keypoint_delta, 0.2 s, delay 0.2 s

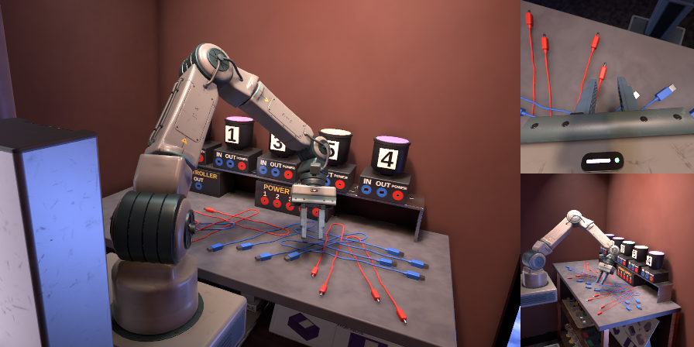R 152 415 830, -2 81 -58, -100 0 3, 30. Base. Camera 502, 2 30 95, 100 -6 0

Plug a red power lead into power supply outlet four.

R538521473452499493458499525 B500500500
